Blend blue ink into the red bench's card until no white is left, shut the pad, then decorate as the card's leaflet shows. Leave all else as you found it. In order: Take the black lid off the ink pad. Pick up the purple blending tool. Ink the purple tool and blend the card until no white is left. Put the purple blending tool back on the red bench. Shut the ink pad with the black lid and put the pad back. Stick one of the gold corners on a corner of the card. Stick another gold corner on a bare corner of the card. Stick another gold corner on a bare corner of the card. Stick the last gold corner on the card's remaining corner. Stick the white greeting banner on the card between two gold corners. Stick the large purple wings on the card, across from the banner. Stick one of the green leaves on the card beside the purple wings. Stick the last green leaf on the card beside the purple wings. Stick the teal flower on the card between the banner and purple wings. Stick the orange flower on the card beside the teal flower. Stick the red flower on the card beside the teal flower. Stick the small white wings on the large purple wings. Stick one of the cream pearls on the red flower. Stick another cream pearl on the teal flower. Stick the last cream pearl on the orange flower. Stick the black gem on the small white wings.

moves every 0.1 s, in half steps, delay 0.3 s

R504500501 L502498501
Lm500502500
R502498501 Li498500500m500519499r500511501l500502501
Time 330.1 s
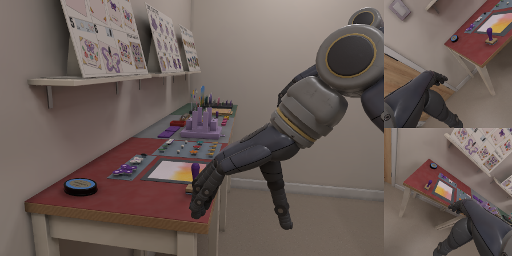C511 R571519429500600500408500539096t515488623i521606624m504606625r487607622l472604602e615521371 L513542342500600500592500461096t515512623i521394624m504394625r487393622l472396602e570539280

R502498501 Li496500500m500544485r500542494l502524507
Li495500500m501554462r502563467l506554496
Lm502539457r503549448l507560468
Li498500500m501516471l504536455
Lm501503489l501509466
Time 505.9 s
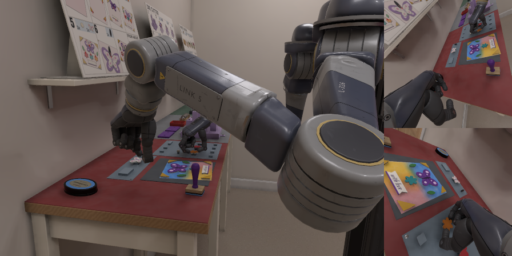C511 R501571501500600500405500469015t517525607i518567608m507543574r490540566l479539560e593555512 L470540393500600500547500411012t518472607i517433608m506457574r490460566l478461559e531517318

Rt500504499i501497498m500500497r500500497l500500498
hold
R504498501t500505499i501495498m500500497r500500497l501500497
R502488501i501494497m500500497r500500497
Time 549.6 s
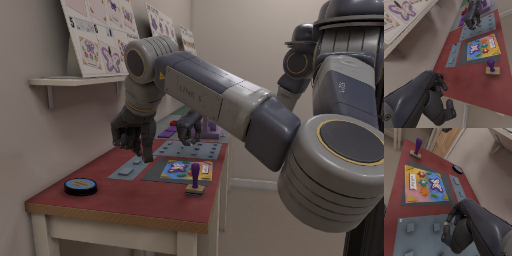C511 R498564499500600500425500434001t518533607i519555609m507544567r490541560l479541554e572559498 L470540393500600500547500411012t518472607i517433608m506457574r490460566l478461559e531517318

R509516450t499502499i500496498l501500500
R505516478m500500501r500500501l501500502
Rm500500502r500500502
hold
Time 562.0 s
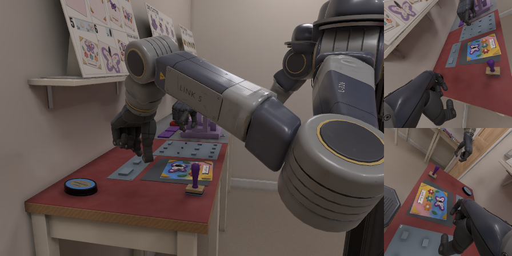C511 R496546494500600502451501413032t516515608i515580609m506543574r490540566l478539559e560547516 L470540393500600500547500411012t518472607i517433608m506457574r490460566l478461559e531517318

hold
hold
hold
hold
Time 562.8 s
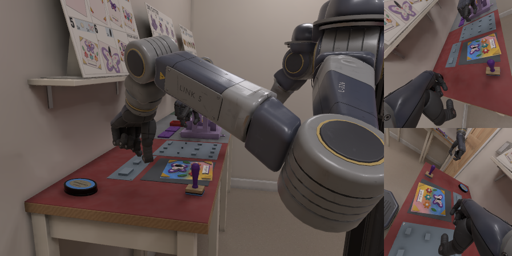C511 R498544497500600500447500415032t516515608i515580609m506543574r490540566l478539559e563545520 L470540393500600500547500411012t518472607i517433608m506457574r490460566l478461559e531517318

hold
hold
hold
hold
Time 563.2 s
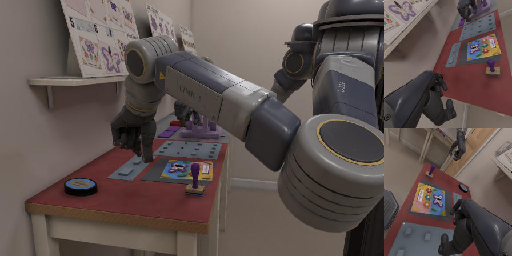C511 R498544497500600500447500415032t516515608i515580609m506543574r490540566l478539559e563545520 L470540393500600500547500411012t518472607i517433608m506457574r490460566l478461559e531517318

done
